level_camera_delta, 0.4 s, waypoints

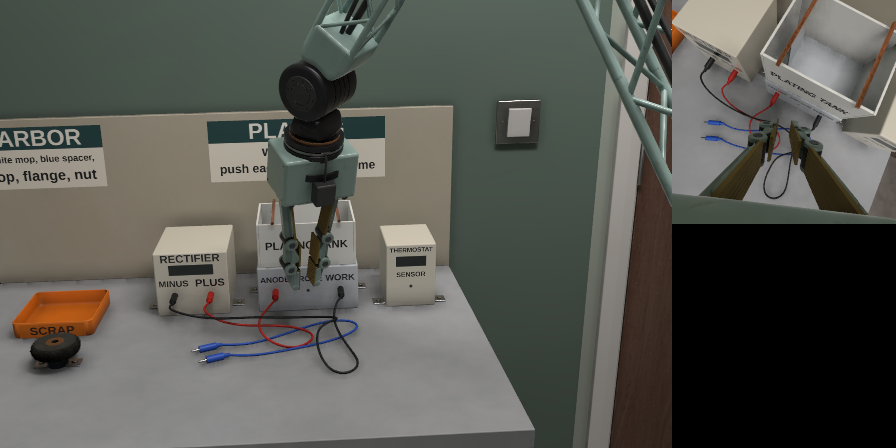R -64 479 1179, -10 96 27, 92 -1 40, 24. Base. Camera 584, -1 32 95, 100 2 0

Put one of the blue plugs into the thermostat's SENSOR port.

R420504454499448503500
